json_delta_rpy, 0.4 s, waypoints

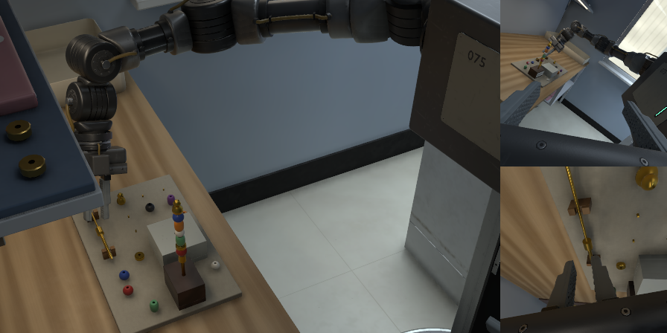R 644 -430 74, 27 44 -86, -96 12 -25, 22. L 352 246 335, 12 -99 -12, -93 -15 34, 110. Camera 915 523 972, -41 -65 -64, -84 54 0

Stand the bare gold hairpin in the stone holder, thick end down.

{"right": {"position": {"x": 0.1, "y": 1.2, "z": -38.2}}, "left": {"position": {"x": -0.1, "y": -0.1, "z": 0.1}, "rotation": {"roll": 0.0, "pitch": 0.0, "yaw": 0.1}}}
